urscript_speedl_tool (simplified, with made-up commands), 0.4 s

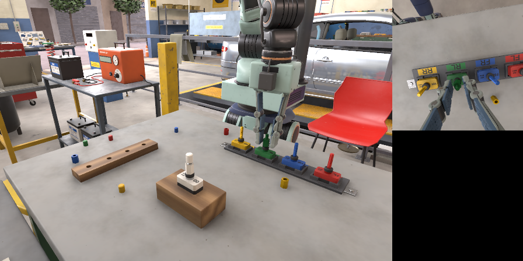R 175 256 554, 0 100 0, 80 0 -60, 24. Base. Camera 1201, 0 39 92, 100 1 0

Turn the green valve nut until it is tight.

speedl(in_tool([0.000, 0.000, 0.000, 0.00, 0.00, 0.01]), a=5)
rq_move(255)
set_base([0.000, 0.000, 0.000])
